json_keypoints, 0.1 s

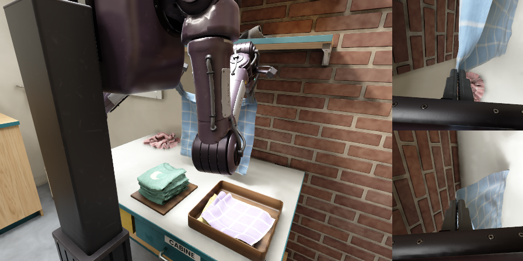R 472 -172 401, 64 0 -77, -77 -1 -64, 2. L 472 177 401, 64 0 -77, -77 0 -64, 2. Base. Camera -297 -425 530, 79 53 -32, 56 -83 1
{"right": {"points": [395.8, -172.4, 492.9, 480.9, -172.1, 407.6, 464.0, -172.2, 393.6]}, "left": {"points": [395.1, 176.4, 493.2, 463.4, 176.6, 394.0, 480.3, 176.6, 408.1]}, "base": [0.0, 0.0, 0.000]}

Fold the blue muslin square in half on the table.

{"right": {"points": [396.1, -174.7, 495.7, 481.0, -175.1, 410.4, 465.7, -175.2, 397.5]}, "left": {"points": [396.2, 178.0, 497.3, 465.6, 178.4, 398.9, 480.9, 178.4, 411.7]}, "base": [0.0, 0.2, 0.000]}
